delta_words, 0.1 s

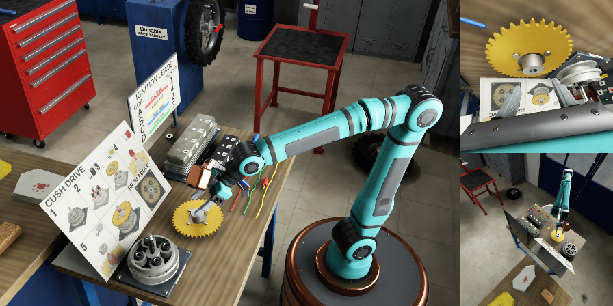R -100 963 964, -70 70 -16, 23 0 -97, 62. Base. Camera 1055, 0 62 79, 100 0 0

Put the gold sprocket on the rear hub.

R right 1 down 2 tipaway 0 B500500500
